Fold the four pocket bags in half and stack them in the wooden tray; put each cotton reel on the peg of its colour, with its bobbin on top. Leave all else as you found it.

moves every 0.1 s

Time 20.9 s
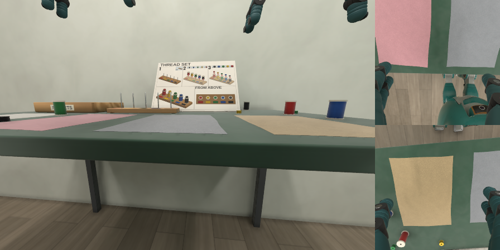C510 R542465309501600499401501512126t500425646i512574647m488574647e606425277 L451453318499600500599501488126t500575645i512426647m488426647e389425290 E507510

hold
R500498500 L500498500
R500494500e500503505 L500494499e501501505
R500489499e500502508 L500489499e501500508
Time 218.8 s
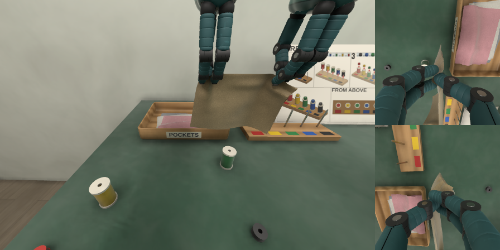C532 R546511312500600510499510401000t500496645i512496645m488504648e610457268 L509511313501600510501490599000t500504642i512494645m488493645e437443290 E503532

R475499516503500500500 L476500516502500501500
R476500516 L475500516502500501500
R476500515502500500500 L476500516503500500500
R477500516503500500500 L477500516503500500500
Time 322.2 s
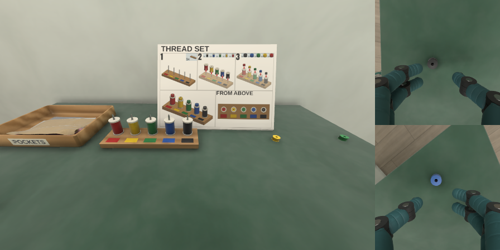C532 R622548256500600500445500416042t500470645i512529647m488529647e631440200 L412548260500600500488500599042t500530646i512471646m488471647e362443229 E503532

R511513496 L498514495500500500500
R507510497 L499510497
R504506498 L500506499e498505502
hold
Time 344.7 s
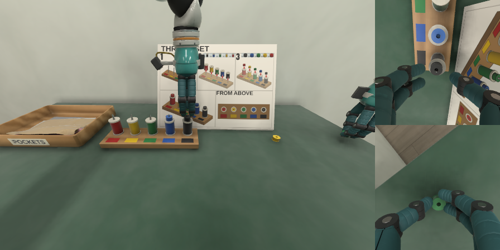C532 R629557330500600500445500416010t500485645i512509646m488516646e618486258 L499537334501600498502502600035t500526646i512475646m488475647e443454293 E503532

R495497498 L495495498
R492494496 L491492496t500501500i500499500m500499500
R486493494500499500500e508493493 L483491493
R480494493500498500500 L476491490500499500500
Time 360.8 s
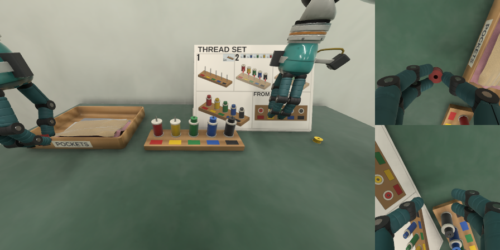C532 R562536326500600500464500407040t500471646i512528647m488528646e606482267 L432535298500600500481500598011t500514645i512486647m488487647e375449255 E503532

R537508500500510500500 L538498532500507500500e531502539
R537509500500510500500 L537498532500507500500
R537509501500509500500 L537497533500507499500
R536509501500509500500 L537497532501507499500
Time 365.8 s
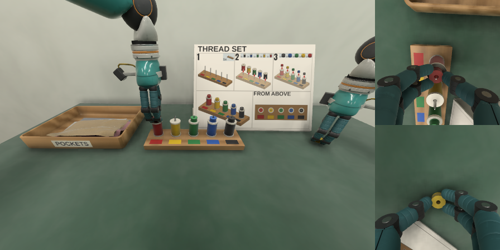C532 R606561327500600500432500427012t500484645i512514646m488513646e617489255 L476544331501600499502501600011t500515646i512486646m488487646e419463288 E503532

hold
Rt500508497i500493498m500493498
hold
hold
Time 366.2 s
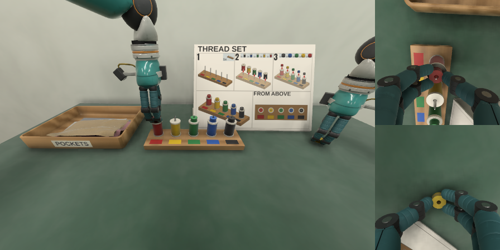C532 R606561327500600500432500427011t500485645i512513646m488513647e617489255 L476543331501600499502501600011t500515646i512486646m488487646e419462288 E503532

hold
Lt500493497i500505498m500504498
Lt500498499i500502499m500501499
Lt500501500i500499500m500499500
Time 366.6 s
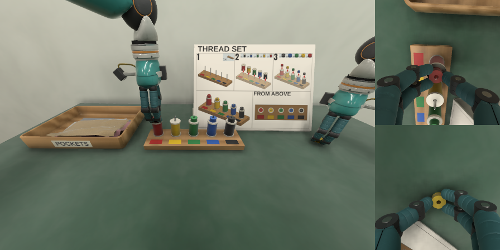C532 R606561327500600500432500427011t500485645i512513647m488513647e617489255 L476543331501600499502501600012t500515646i512485646m488487646e419462288 E503532

Lt500502500i500498500m500498500
Lt500503500i500497500m500497500
Lt500504500i500496500m500496500
Lt500509500i500491500m500491500
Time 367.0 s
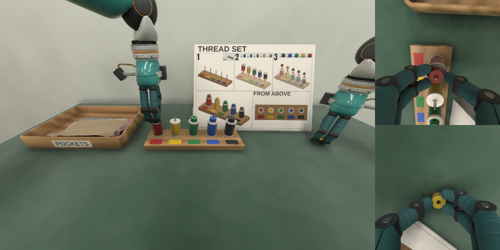C532 R606561327500600500432500427011t500485645i512513647m488513647e617489255 L476544331501600499502501600019t500519646i512482647m488483646e419463288 E503532

Lt500507500i500493500
hold
hold
hold
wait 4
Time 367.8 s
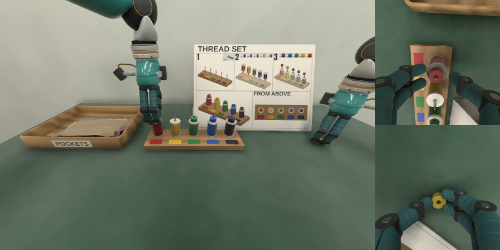C532 R606561327500600500432500427011t500485645i512513647m488513647e617489255 L476544331501600499502501600032t500525646i512476647m488476646e419463288 E503532

R500497500 L500497500
R500495500 L499492500t500502499i500499500m500498500
R500492500 L500487500
R500491500 L500486499t500501500
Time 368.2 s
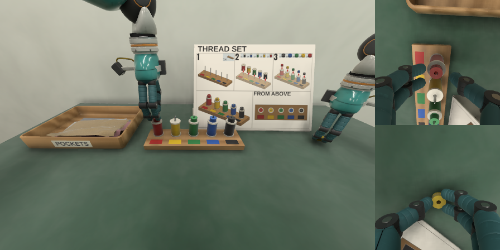C532 R606559327500600500432500427011t500485645i512513647m488513647e618489255 L476540331501600500502500600035t500527645i512475647m488475646e418461288 E503532

L500491499i500499500
R500498500
R500500500
L500500501
R500499500
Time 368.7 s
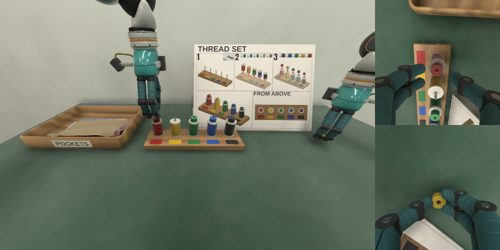C532 R606558327500600500432500427011t500485645i512513647m488513647e618488255 L476538331501600499502501600035t500526646i512475647m488474646e418460288 E503532

R499498500 L499499500
R498496500 L498497499t500501500i500499500m500499500e500494499
R496490499500498500500 L494493499e497492498
R493483498500497500500 L491489499t500503500i500497500m500497500e492492497
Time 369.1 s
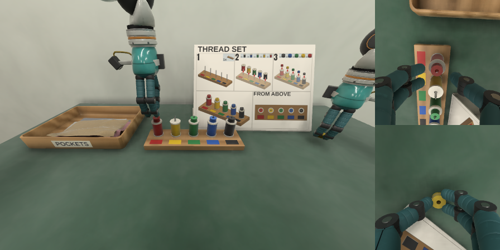C532 R605556327500600500433500426011t500485645i512513647m488513647e618487255 L475537331501600500502500600036t500527646i512474647m488474646e417458287 E503532

R486479497500496500500 L487487497m500498500
R478477497500494500500 L483485497t500504500i500496500m500497500
R468477498500491500500 L478485497t500504500i500496500m500496500
R459482497500489500500 L475488496
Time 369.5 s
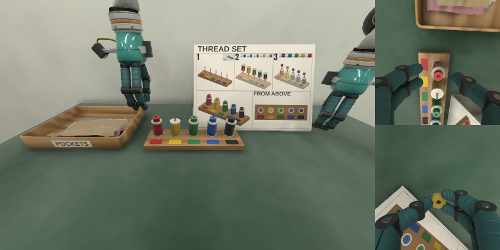C532 R596546326500600500440500420011t500485645i512513647m488513647e619483255 L468531329501600500502500600043t500531646i512470647m488471646e410454285 E503532

R453485497500488500500e491495512 L474490496500500501500t500505500i500495500m500495500
R451485498500488500500e488494515 L474489497
R451486498500488500500 L473490497t500506500i500494500m500495500
R451486497499488500500 L473490497t500503500i500497500
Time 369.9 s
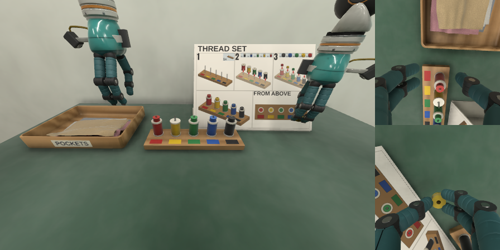C532 R576540325500600500455501411011t500485645i512513647m488513647e614481261 L456526328500600500502500600053t500536646i512466647m488466646e402451280 E503532

R450486498499488501500 L474490497t500505500i500494500m500494500
R450487499500488501500 L475490496i500496500m500496500
R450490500500489500500 L477491496t500505500i500495500m500495500
R451494501500490500500 L480491496
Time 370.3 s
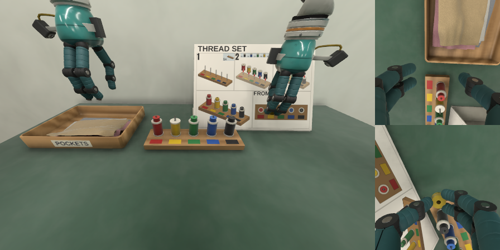C532 R554534325500600500471500404011t500485645i512513647m488513647e604481270 L446522326500600500502500600062t500540646i512461647m488461646e394449275 E503532

R451497503500491500500 L482492496t500504500i500496500m500496500
R451498504500492500500 L483492496t500504500i500496500m500496500
R451498505500492500500 L484492496t500504500i500496500m500496500
R451499505500492500500 L484492496501500500500t500504500i500496500m500496500
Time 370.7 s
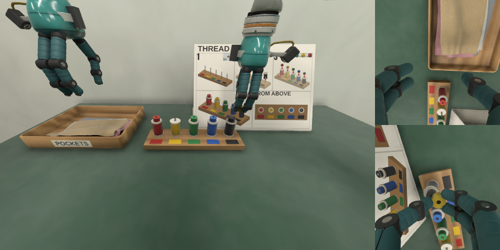C532 R533533327500600500483500401011t500485645i512513647m488513647e589481278 L438518324500600499502501600071t500545646i512456647m488457646e389447270 E503532

R451499505500492500500 L484492496m500497500
R451499504501492500500 L485493496t500503500i500497500m500496500
R454500504501492501500 L487494497
R457502504500494501500 L490495497i500498500m500498500
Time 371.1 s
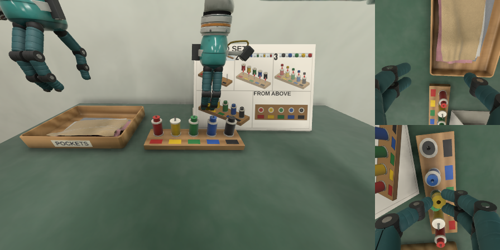C532 R513533329500600500495500400011t500485645i512513647m488513647e571481283 L432515323500600500502500600078t500548646i512453647m488453647e385446266 E503532

R461504505500497500500 L494497498
R465506504500499500500 L497498499
R471507503
R477507502
